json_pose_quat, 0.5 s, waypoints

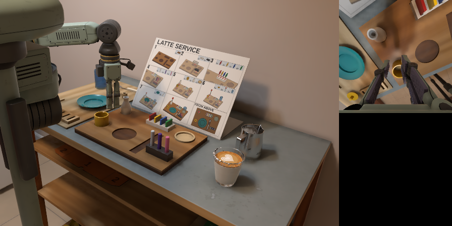R 553 58 93, 0 -1 -100, -50 -86 0, 29. Base. Camera -167 -689 546, 74 51 -43, 59 -81 6
{"arm": {"position": [0.553, 0.058, 0.093], "rotation": [0.002, 0.966, -0.260, 0.001], "gripper": 0.029}, "base": [0.000, 0.000, 0.000]}

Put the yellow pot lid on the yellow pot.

{"arm": {"position": [0.500, 0.261, 0.081], "rotation": [0.000, 0.966, -0.260, -0.003]}}
